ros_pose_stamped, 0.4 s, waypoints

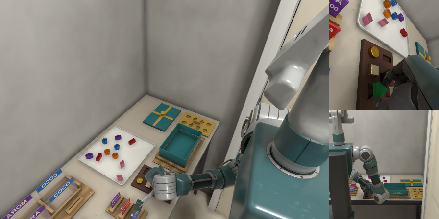R 353 -141 843, -16 -26 -95, 85 -52 0, 11, tips 15 29 124, 15 65 126, 6 44 65, -10 42 58, -22 41 53. Base. Camera 170 287 1628, 29 -72 -63, -92 -40 4
pose: {position: {x: 0.3529, y: -0.1407, z: 0.8431}, orientation: {x: 0.862, y: 0.482, z: -0.136, w: 0.077}}
gripper: {position: 0.0106}
thumb: {thumb_x: 0.0152, thumb_y: 0.0291, thumb_z: 0.1245}
index: {index_x: 0.0150, index_y: 0.0651, index_z: 0.1255}
middle: {middle_x: 0.0062, middle_y: 0.0442, middle_z: 0.0652}
ring: {ring_x: -0.0097, ring_y: 0.0416, ring_z: 0.0585}
little: {little_x: -0.0216, little_y: 0.0407, little_z: 0.0533}
base: {forward: 0.0000, left: 0.0000, turn_left: 0.000}

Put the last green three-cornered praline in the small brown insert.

pose: {position: {x: 0.3518, y: -0.1396, z: 0.8280}, orientation: {x: 0.853, y: 0.497, z: -0.140, w: 0.081}}
gripper: {position: 0.0000}
thumb: {thumb_x: 0.0151, thumb_y: 0.0372, thumb_z: 0.1227}
index: {index_x: 0.0160, index_y: 0.0575, index_z: 0.1237}
middle: {middle_x: 0.0061, middle_y: 0.0443, middle_z: 0.0653}
ring: {ring_x: -0.0098, ring_y: 0.0414, ring_z: 0.0586}
little: {little_x: -0.0212, little_y: 0.0404, little_z: 0.0538}
base: {forward: 0.0000, left: -0.0002, turn_left: 0.000}
